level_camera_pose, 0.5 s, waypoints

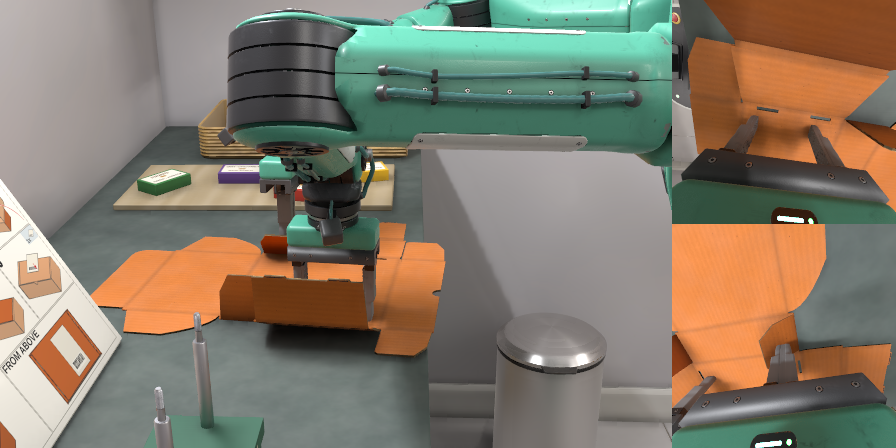R -87 471 1183, -1 100 -9, 19 9 98, 0. L -15 503 990, 0 100 -1, -98 0 19, 74. Base. Camera 518, -1 36 93, 100 3 0
R478618546499600491519509598000 L496626498500600499402500519074 B500500500

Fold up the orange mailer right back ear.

R478623544498599490519510598000 L496628497500600499402500519075
